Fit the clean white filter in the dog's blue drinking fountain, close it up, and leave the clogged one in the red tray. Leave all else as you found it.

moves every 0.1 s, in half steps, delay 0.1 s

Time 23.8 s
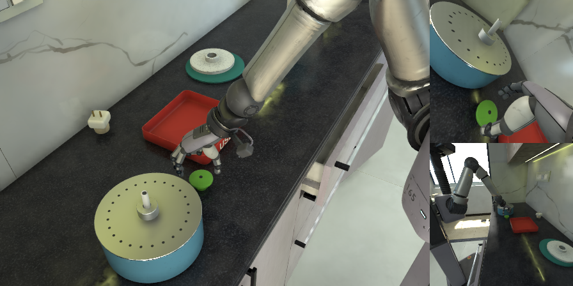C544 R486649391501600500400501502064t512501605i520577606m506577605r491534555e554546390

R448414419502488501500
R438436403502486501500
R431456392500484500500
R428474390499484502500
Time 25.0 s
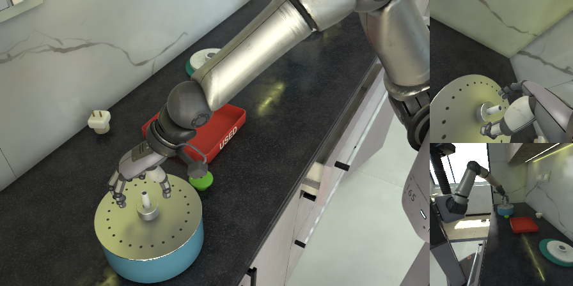C544 R465633358500600500401500485063t512501605i520577606m506577605r491534555e548550383

hold
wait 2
R503514500t500504500i500497500m500496500
R503530500i500496500m500495500
R503544500t500504500m500495500
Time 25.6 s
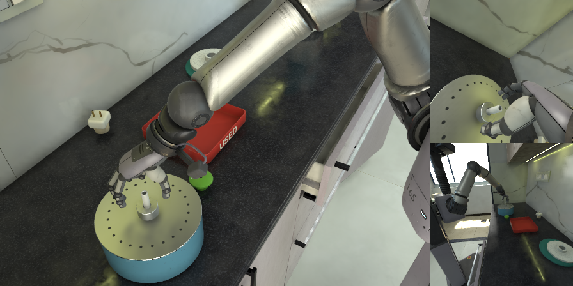C544 R465633358500600500401500485060t513503605i520575606m506576605r491534555e548550383

R500546500t500504500i500496500m500495500
R501534498t500504500i500496500m500495500
Rt500504500i500496500m500495500
R501506498t500504500i500496500m500495500
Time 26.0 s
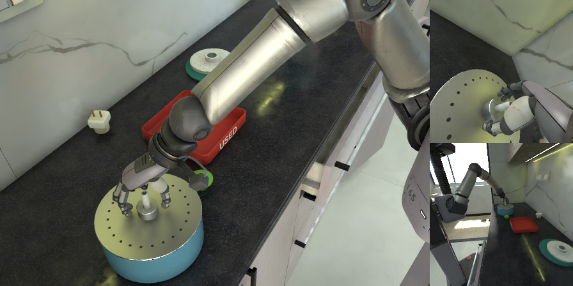C544 R464640359500600500401500485050t513508605i520571606m506569605r491534555e546553381

Rt500504500i500496500m500495500
Rt500504500i500495500m500495500
Rt500504500i500495500m500495500
Rt500504500i500494500m500495500
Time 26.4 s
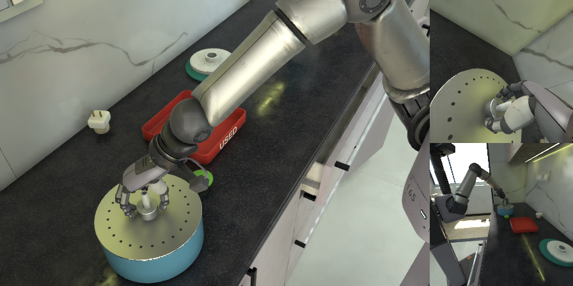C544 R464640359500600500401500485040t513512605i520565606m506563605r491534555e546553381

Rt500504500i500494500m500495500
Rt500505500i500494500m500495500
Rt500499500i500494500m499500500
Rt500501499i500498499m500498499
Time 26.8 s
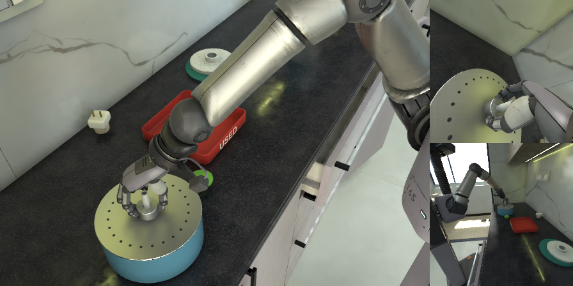C544 R464640359500600500401500485033t513514605i520559606m505560606r491534555e545553381

Rt501513497i499494498m500493497r500500499
Rt502526494i498490497m500489496r500500497
hold
Rt501523494i499490497m499489496
Ri499489497r500500498
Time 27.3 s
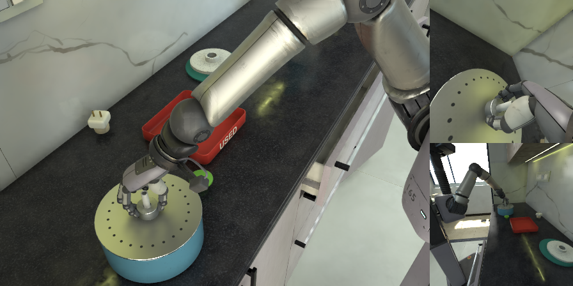C544 R465640359500600500401500485029t513516604i520558605m505559605r491534552e545553381

Rt501522494r500500498
Rr500500498
R501496498
R501486498r500501498
R501472498
R501440498
R503412500r500501498
